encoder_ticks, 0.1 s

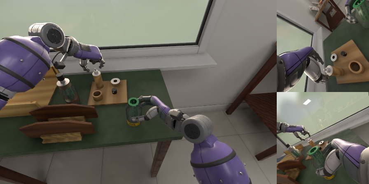R joints 21 13 -7 122 45 -51 42, 466 -38 73, 16 88 -45, 98 -17 0, 53, tips 15 12 124, 21 79 125, 4 81 125, -12 78 121. L joints 91 28 -48 72 68 -65 -49, 677 116 132, 36 12 -92, -31 95 0, 24, tips 15 -20 124, 15 -74 125, 6 -43 74, -10 -40 66. Torso joints 403. Base. Camera 174 -11 484, 68 -9 -73, -14 -99 0
2293,2194,1966,3440,2555,1471,2525,53,15,12,124,21,79,125,4,81,125,-12,78,121,3083,2364,1497,2873,2818,1304,1486,24,15,-20,124,15,-74,125,6,-43,74,-10,-40,66,403,0,0,2048

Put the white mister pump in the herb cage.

2292,2194,1965,3436,2555,1472,2523,38,15,53,113,20,57,121,5,69,123,-12,73,121,3071,2348,1494,2837,2814,1330,1460,20,15,-21,124,15,-71,125,6,-43,75,-10,-40,67,403,0,0,2048
